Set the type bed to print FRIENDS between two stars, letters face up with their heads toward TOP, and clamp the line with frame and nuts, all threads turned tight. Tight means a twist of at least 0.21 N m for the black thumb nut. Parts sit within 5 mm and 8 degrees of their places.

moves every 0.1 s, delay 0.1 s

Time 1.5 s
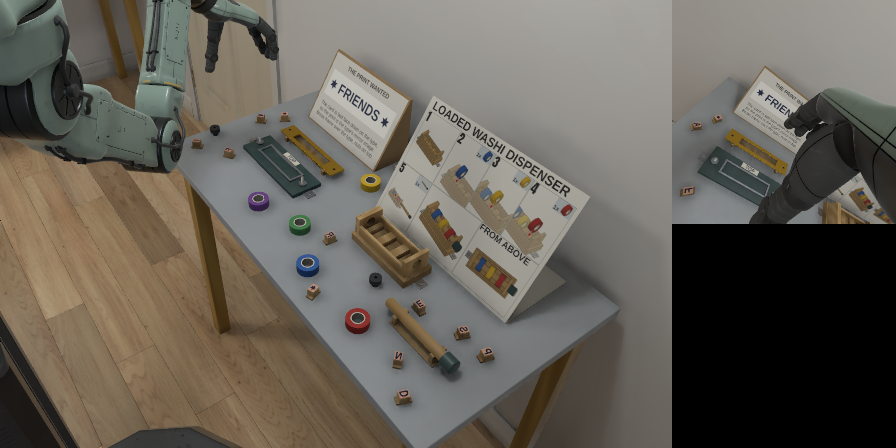C544 R447670563500600500583500556115t519487648i527625649m505626650r484626645e417666476

hold
Rm500498500
Ri497500500m500477498r500488501
Ri495500500m501448482r500451492
Ri493500499m502436455r502430465
Rm502455450r503442438
Rm502481465r503474446
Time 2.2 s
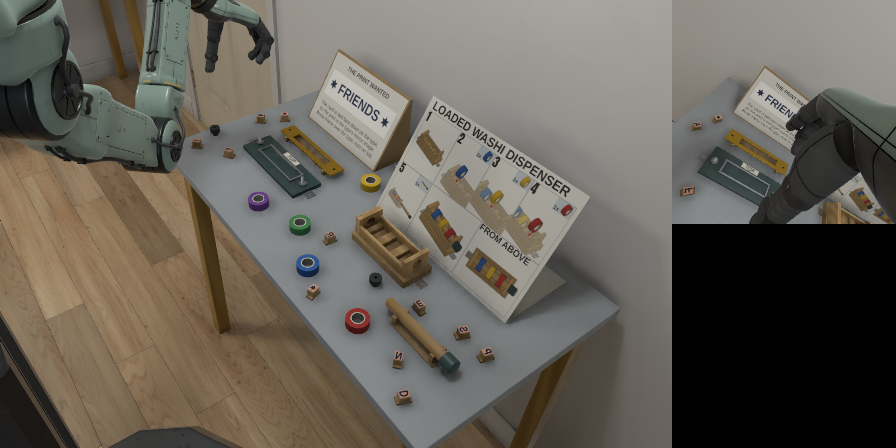C544 R447670563500600500583500556086t519487648i521622649m506562618r484562623e417666476

Rm501496487r501495471
Rm500498492
Rm500500494
Rm500500496r500500499 B497500500
B489500500
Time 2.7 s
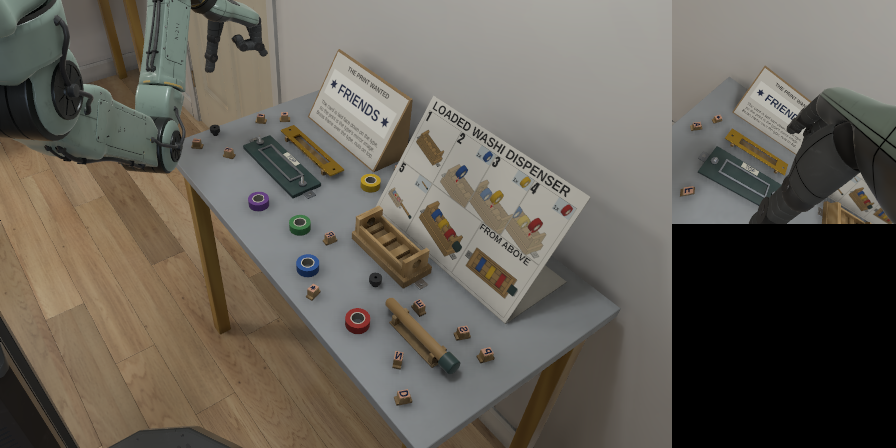C544 R447670563500600500583500556080t520487647i520621650m508553590r487548580e417666475

B478500500
B468500500
B459500500
B452500500
B447500500
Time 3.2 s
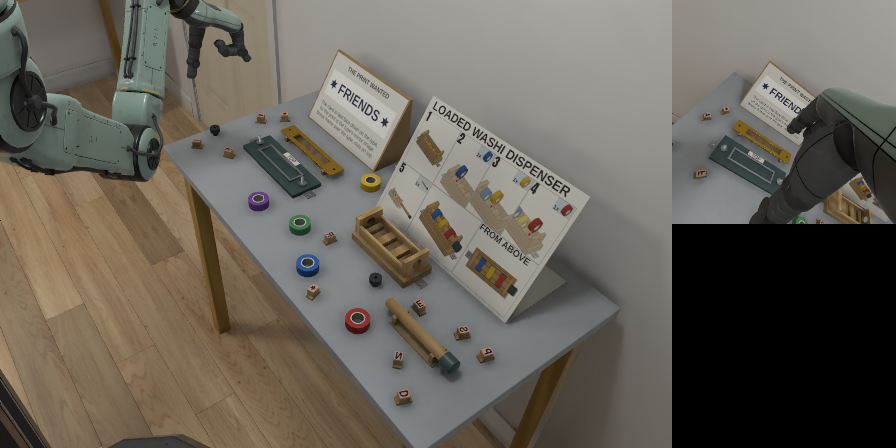C544 R434670554500600500583500556081t520487647i520621650m508553590r487548580e401666465

B444500500
B443500499
B444500499
B447500500
B453500500
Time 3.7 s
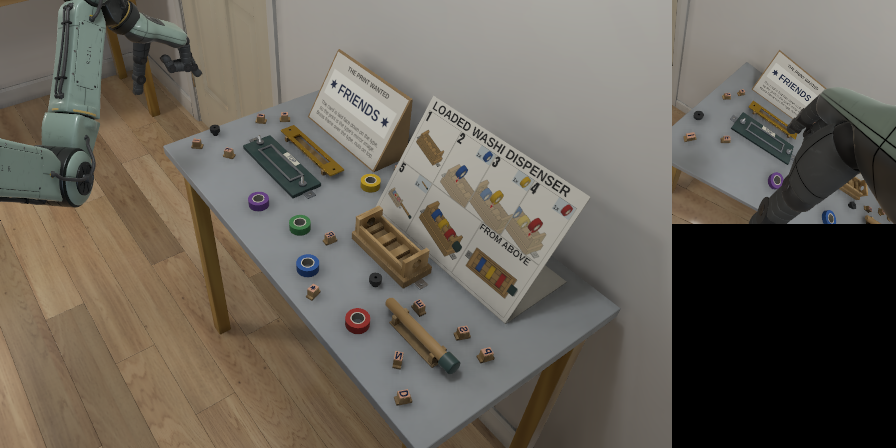C544 R408670536500600500583500556081t520487647i520621650m508553590r487548580e376666447

B460500500
B469500500
B479500500
B490500500
B498500504
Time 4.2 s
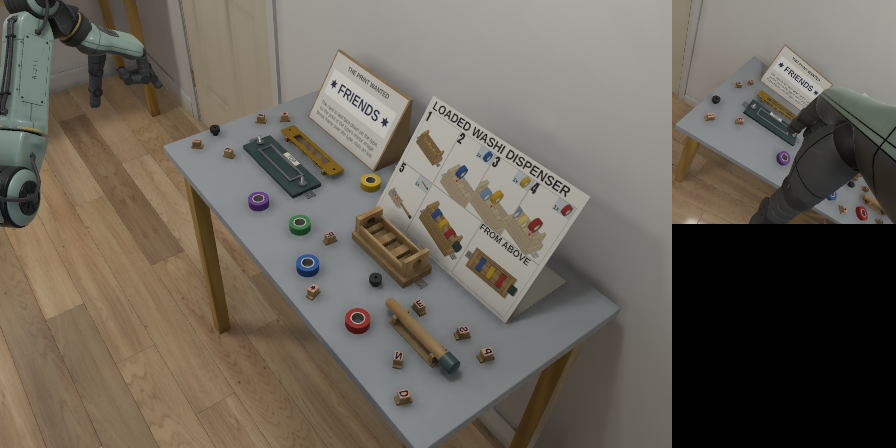C544 R393670526500600500583500556081t520487647i520621650m508553590r487548580e364666439

B500500512
B500500524
R497499500 B500500535
B501500544
B500500550
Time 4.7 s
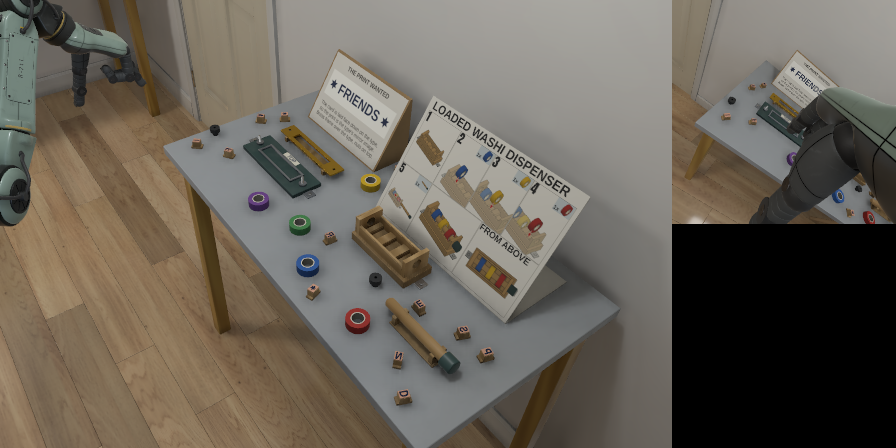C544 R379670530500600500578500563081t520487647i520621650m508553590r487548580e355666441

B500500556
R500500500 B500500560
B500500561
B500500561
B500500558
